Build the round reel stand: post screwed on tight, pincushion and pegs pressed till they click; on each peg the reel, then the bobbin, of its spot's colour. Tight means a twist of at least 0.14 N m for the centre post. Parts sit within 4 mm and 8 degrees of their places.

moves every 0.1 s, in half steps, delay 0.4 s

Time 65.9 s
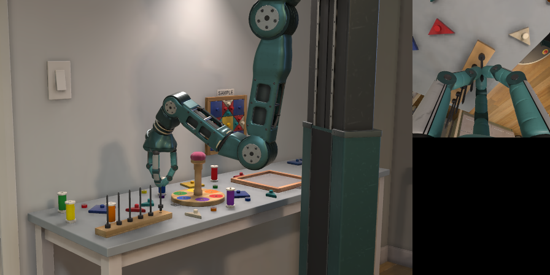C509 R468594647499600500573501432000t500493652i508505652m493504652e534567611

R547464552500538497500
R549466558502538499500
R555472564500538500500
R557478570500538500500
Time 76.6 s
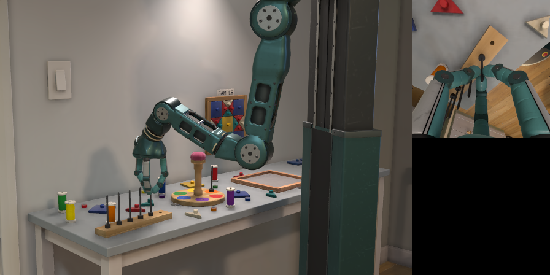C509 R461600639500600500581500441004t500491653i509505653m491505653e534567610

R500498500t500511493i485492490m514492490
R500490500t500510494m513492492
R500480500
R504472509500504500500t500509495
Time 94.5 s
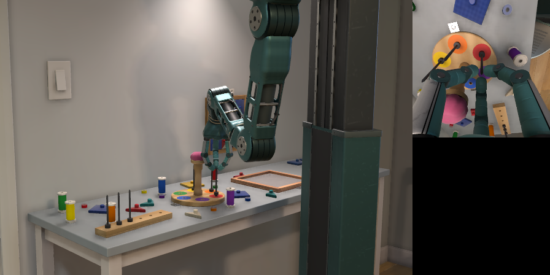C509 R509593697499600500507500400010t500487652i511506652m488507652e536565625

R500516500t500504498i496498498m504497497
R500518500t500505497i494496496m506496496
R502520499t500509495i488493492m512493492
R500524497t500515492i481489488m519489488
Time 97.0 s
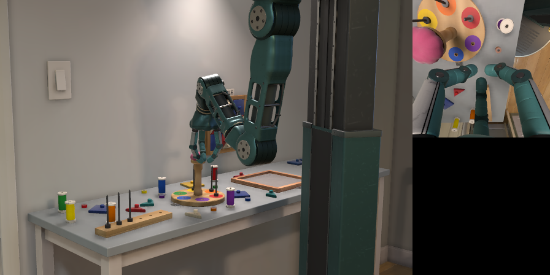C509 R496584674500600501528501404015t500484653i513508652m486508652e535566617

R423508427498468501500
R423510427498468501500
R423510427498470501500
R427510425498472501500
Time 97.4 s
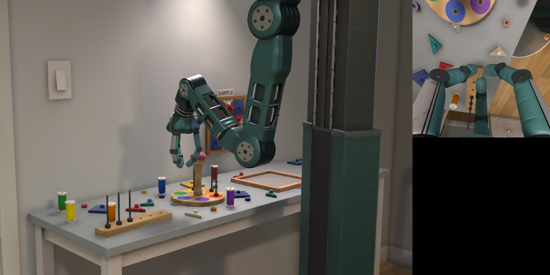C509 R480585658501600501552500415015t500484653i514508652m486508652e534566613

R428510423498474501500
R432510426498478501500
R442508433500482503500
R455508444500486503500
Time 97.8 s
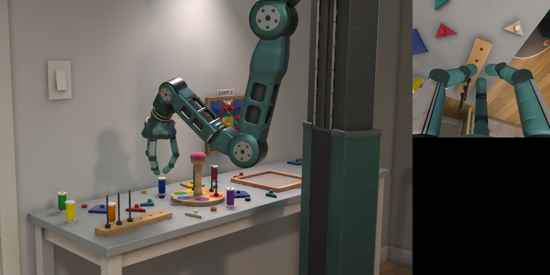C509 R463587642501600500570500429016t500484653i514508652m486508652e528566612

R470508462498492501500
R482508478500496500500
R492504489
R498502497
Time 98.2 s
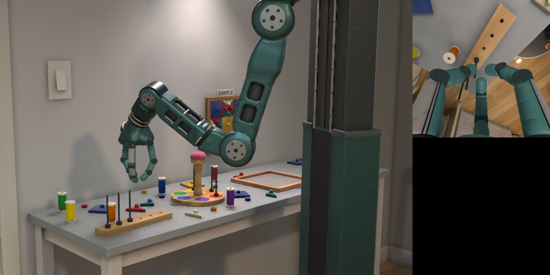C509 R451589627500600501580500440016t500484653i514508652m486508652e522564609

R500500500498500501500
hold
hold
R500512500
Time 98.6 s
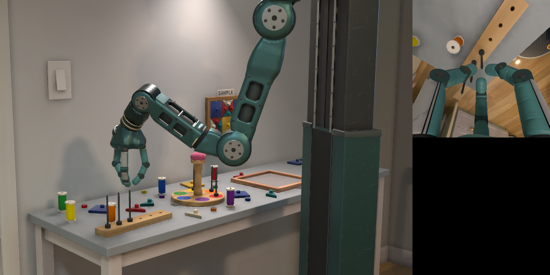C509 R448590624500600501581500441016t500484653i514508652m486508652e520564608

R500524500
R502532499
R500534500
R500530500
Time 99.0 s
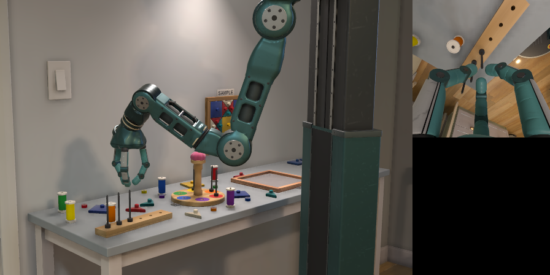C509 R448591624500600500581500441016t500484653i514508652m486508652e521564608

R500522500t500504499i498499500m502499500
R500512500t500506499i496498500m504498500
R500506500t500505500
Rt500504500i496498500m504498500
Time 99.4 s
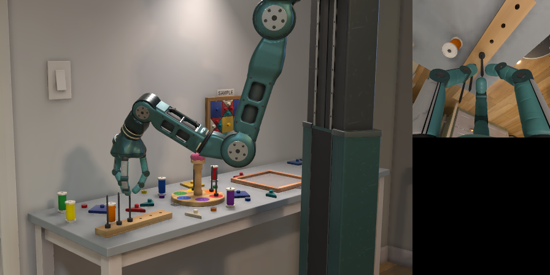C509 R448598624500600500581500441016t500484653i514508652m486508652e524565608

Rt500504500i496498500m504498500
Rt500505500i496498500m504498500
Rt500504500i496498500m502499500
Rt500502499i497498498m504498498
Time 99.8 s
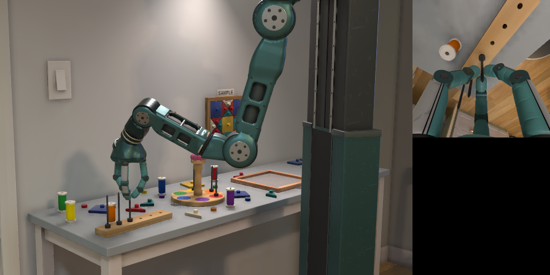C509 R448600624500600500581500441006t500490652i510506652m490506652e524565608

Rt500505496i491495494m509495494
R500500500t500509494i487492491m514492491
R500490500m514492491
R501478502
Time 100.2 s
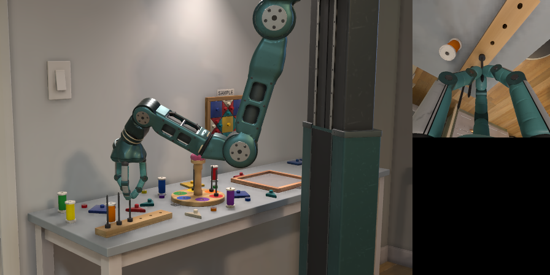C509 R448600624500600500581500441002t500493653i509505653m491505653e524565608

R504470509500504500500
R509468523500510500500
R517462544500520500500
R524456561499530498500
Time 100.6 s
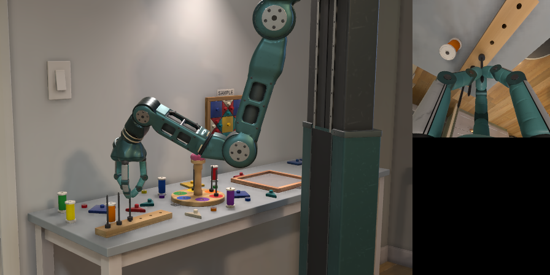C509 R448597624500600500581500441000t500493652i508504652m492504652e524565608

R529454572499536498500
R531456578502536499500
R533460580502536499500
R533464580502538499500
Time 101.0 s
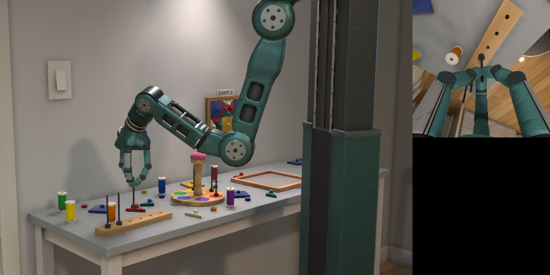C509 R452589633500600500572500430000t500493652i508504652m492504652e521564611

R531470581500538500500
R531474581500538500500
R531478581502538499500
R530482580502536499500
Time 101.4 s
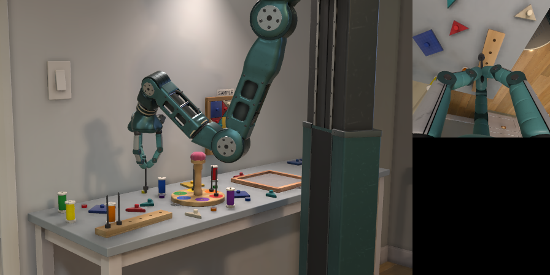C509 R459581650500600500550500413000t500493652i508504652m492504652e517562616

R529486578502536499500
R527490576502538499500
R526496575502538499500
R527500572500538500500
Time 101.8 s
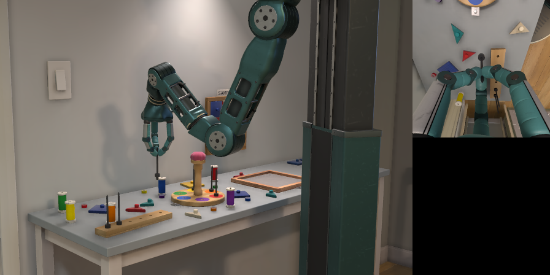C509 R465576667500600500523500403000t500493652i508504652m492504652e514560624

R526504567500538500500
R524508564502536499500
R520512559502536499500
R518516556502538499500
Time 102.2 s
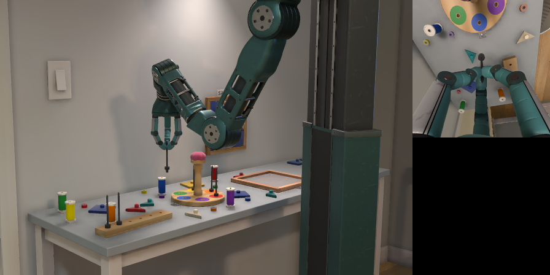C509 R471574684500600500495500400000t500493652i508504652m492504652e512556633

R516520550502538499500
R516524543503536500500
R510526532501530502500
R508526521500526500500
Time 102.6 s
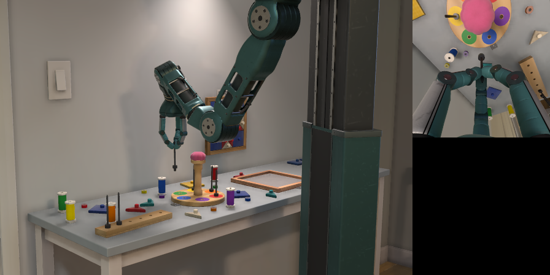C509 R476577697500600500467500406000t500493652i508504652m492504652e510553640

R504522512500518500500
R502518506502510499500
R501510502502506499500
R499504498500502500500
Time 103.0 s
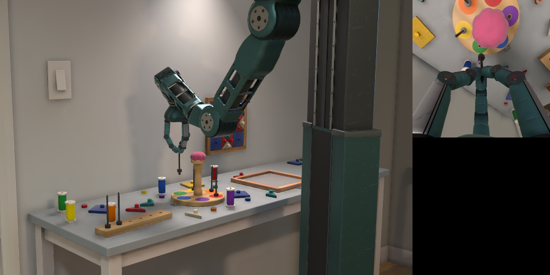C509 R479583705500600500446500416000t500493652i508504652m492504652e510550645

R499500498
hold
R502500499
R502512499500500503500
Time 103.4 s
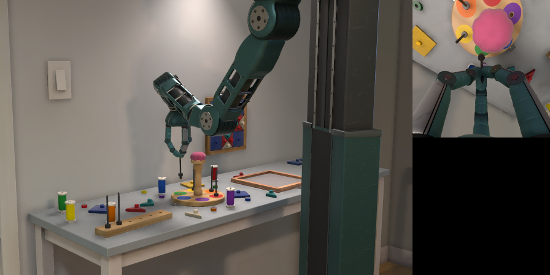C509 R479585705500600500441500419000t500493652i508504652m492504652e510550645

R502524499498500504500
R502536496
R500540497498500501500
R500538500
R500532500
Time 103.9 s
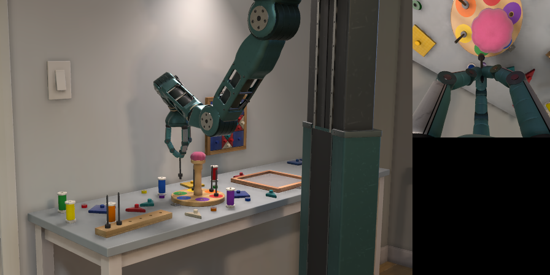C509 R479587705499600500441499419000t500493652i508504652m492504652e511551644

R500528500
R500522500
R500518500
R502518499
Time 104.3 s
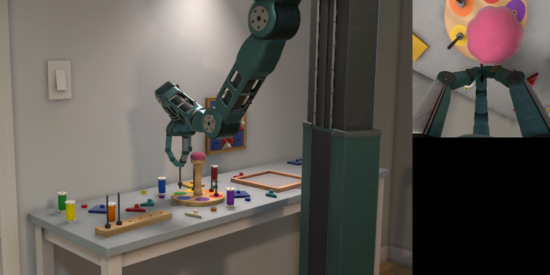C509 R479595705498600499441498419000t500493652i508504652m492504652e512552643

R502516499
hold
hold
R500506497t500504498i493497496m507496496
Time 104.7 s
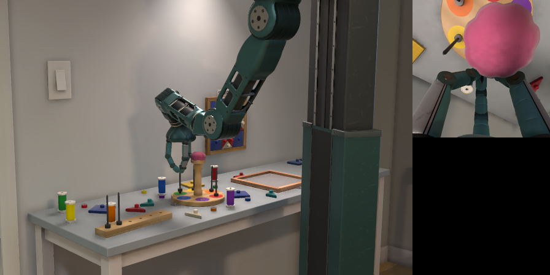C509 R479599705498600499441498419000t500493651i508504652m492504652e513552643

R500500497t500500501i499500500m501500500
R500500497t500499500i501500500m499500500
Rt500499500i501501500m499501500
R499498498t500498499i502501499m498501499
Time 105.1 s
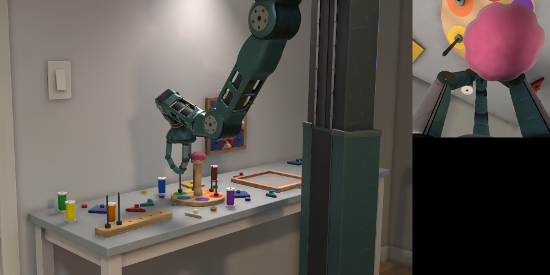C509 R479599705498600499441498419000t500493651i508504652m492504652e513553643

R500494500t500497500i502501500
R500484500t500496500i503502500m497502500
R500476500502500499500i502501500
R499474498t500497500i501501500
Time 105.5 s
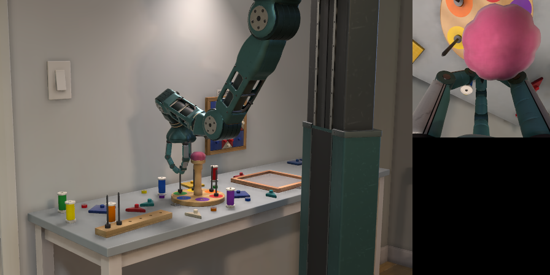C509 R479599705498600499441498419004t500491652i509505652m490506652e513553642

R499476498502500499500t500502501i499499501m502499501
R500482500500500497500t500504501i497498501m504498501
R500490500m504498500
Rt500505500i496497500m505497500
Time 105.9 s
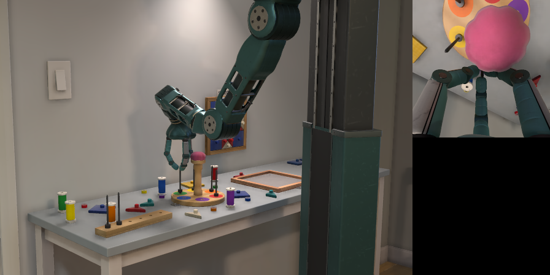C509 R479595705499600500441499419011t500487652i512507652m488507652e512552643

R500504500t500505500i495497500m505497500
R500510500i495497500m505497500
R500514500t500504498i496498498m505497497
R500518500t500506497i494496496m507496496
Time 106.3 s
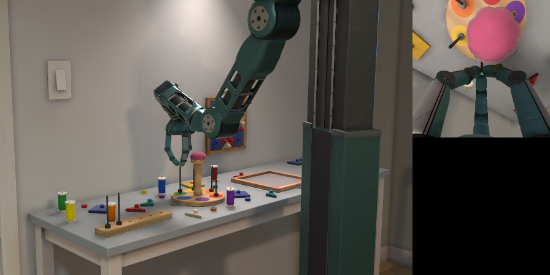C509 R479592705500600500441500419003t500491653i509505653m491505653e511552643

R502522499t500510495i488493492m513493492
R500526497t500515492i481489487m519489487
R500530497t500517490i479488485m522488484
R500528497
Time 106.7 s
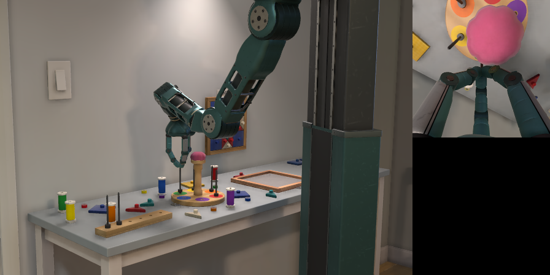C509 R479594705500600500441500419000t500494653i507504653m494504653e511552643

R500522497m521488485
hold
hold
R499512496t500508496i489494494m511494494
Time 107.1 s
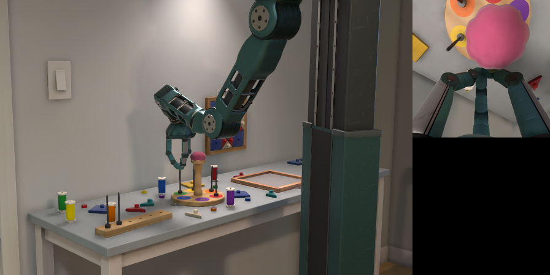C509 R479595705499600501441500419000t500497652i507504652m494503652e512552643

R499504496t500499500i499500500m501500500
R500502497i501500500m499500500
R500502497t500499499i501501499m499501499
R500494497500498500500t500499499i502501499m499501499
R498482494500494500500t500498500i502501500m498501500
R493470483500486500500t500491500i507504500m494504500
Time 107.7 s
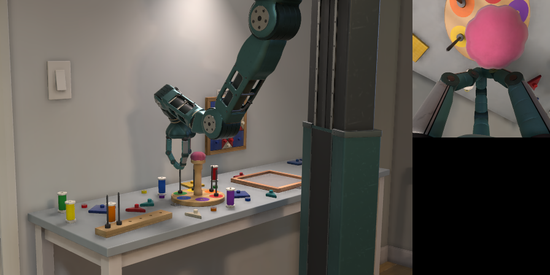C509 R479595705500600500441500419000t500495652i507504653m493504653e512552643

R487464472500476500500t500495500i502501500m498501500
R484462460500468500500t500493500i504502500m496503500
R480462451500464500500
R477464443500464500500
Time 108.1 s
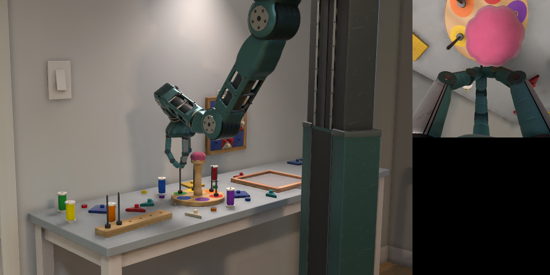C509 R479592704500600500444500417003t500493652i509505652m491505652e512553642

R475466437500464500500
R473470431500462500500
R469472426500462500500
R467476420499464498500
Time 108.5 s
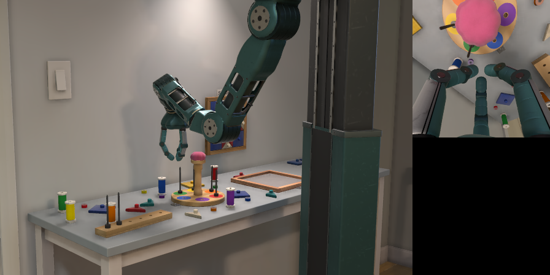C509 R475584695500600500466500406015t500484652i514508652m487508652e512555636

R465480417497464500500
R466484414498462501500
R464488412498462501500
R463494411500462500500
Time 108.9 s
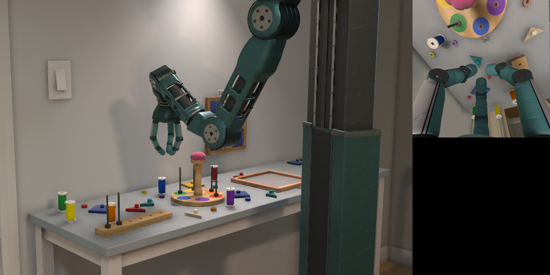C509 R469578679500600501493501400016t500484652i514508652m486508652e512558629

R464498408499464498500
R464504408497464500500
R464508412498464501500
R465514417498462501500
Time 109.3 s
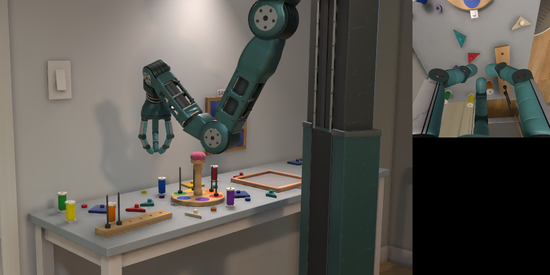C509 R461574660500600501521501402016t500484652i514508652m486508652e511559621

R467518420498462501500
R468524424498464501500
R470528430500464500500
R474532440500462500500
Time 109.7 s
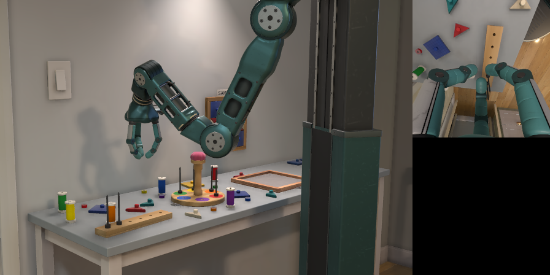C509 R453576641500600501547501412016t500484652i514508652m486508652e511560613

R477534447498464501500
R481534460498470501500
R487532472498474501500
R493526483498482501500
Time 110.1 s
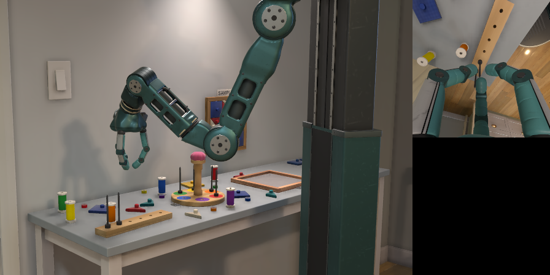C509 R447580627500600501567500426016t500484652i514508652m486508652e512561609

R496520491498488501500
R498510497
hold
hold
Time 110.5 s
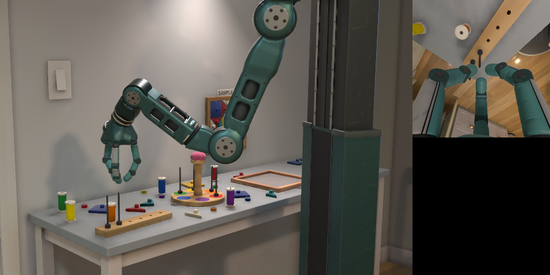C509 R443588617500600500584500446016t500484652i514508652m486508652e516562607

R498512501
R498524501
R500532503502500499500
R501534502
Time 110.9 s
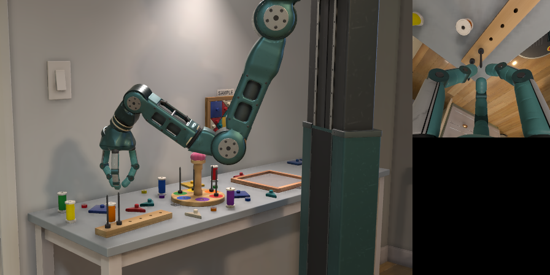C509 R442590616500600500586500449016t500484652i514508652m486508652e516563607

R500532500
R499522498t500502500i498499500m502499500
R500512500t500504500i496498500m504497500
R500506500
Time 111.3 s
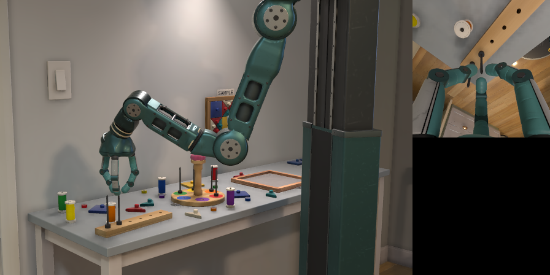C509 R442596616501600500586500449016t500484652i514508652m486508652e518563607

Rt500504500i496498500m505497500
Rt500504500i496498500m505497500
Rt500504500i496498500m505497499
Rt500504500i496498500m505497499
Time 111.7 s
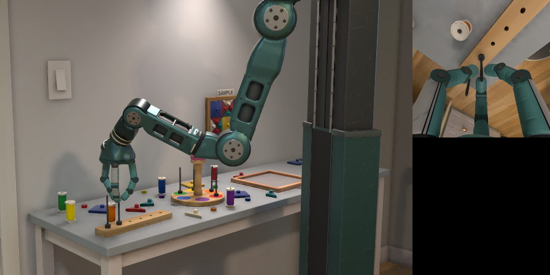C509 R442600616500600500586500449009t500487652i511507652m489506653e519564607

Rt500501499i497498498m504498498
Rt500505497i492495495m509495495
R500498500t500509494i487492491m514492491
R500490500t500510494i487492491m514492490
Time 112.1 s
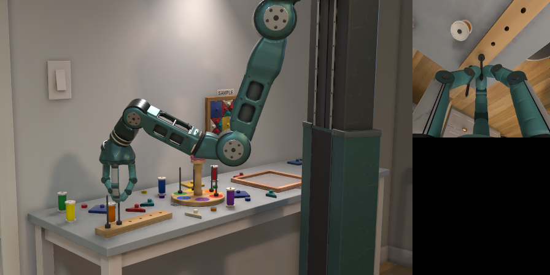C509 R442600616500600500586500449003t500490652i509505653m492504653e519564607

R501480502501502502500m513492491
R507474510501506502500t500509495
R514474520500510500500m512493492
R526472540499518498500
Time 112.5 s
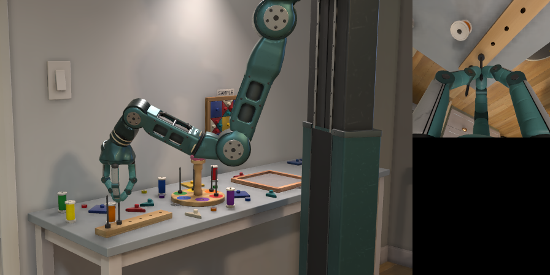C509 R442599616500600500586500449000t500491651i508504652m494503652e519564607

R538470557500528500500
R548468567500534500500
R553468570500536500500
R552470573500536500500
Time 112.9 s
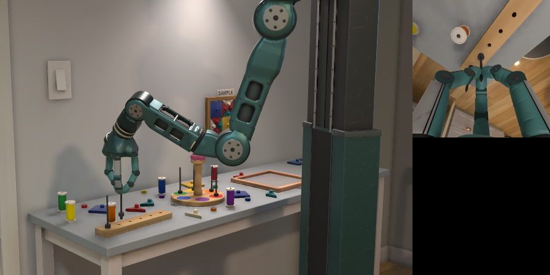C509 R445593621500600500581500442000t500491651i508504652m494503652e519564608

R553474570502536499500
R553478568500536497500
R552480566500536497500
R551482564502536499500
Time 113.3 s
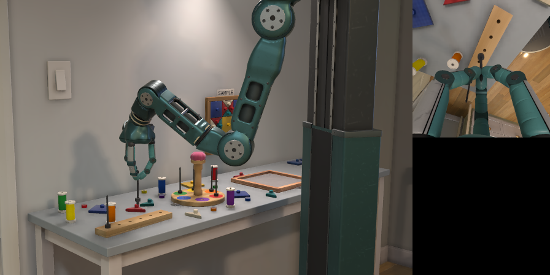C509 R456586636499600500563501423000t500491651i508504652m494503652e522564611

R551484562502536499500
R552490559500536500500
R549494556500536500500
R547498552502536499500i488492492m512492492
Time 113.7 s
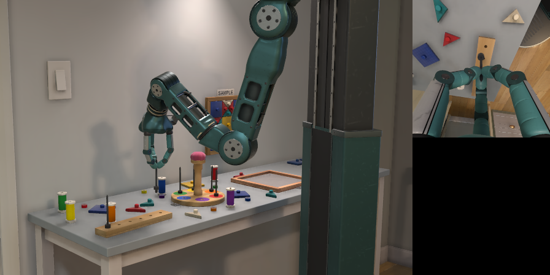C509 R467582651500600500540500408000t500491651i508504652m494503652e523564615

R546502551502536499500i488492492m512492492
R543508546500538497500i488492492m512492492
R541510544500538497500i488492492m512492492
R537514542502536499500i488492492m512492492
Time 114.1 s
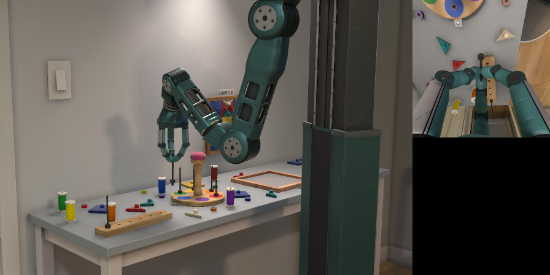C509 R478580663499600500514500401000t500491651i508504652m494503652e525564618

R535518539500536500500i488492492m512492492
R533522536500536500500i489492492m512492492
R532524534502536499500i489491492m512492492
R530528532502536499500i489491492m512492492
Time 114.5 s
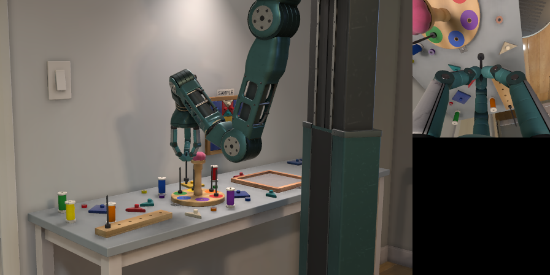C509 R487583673500600500486500401000t500491651i508504652m494503652e526564621

R526530530500534500500i489491492m512492492
R521530527500530500500i489491492m512492492
R515526521502524499500i489491492m511492492
R510522515502516499500i489491492m511492492
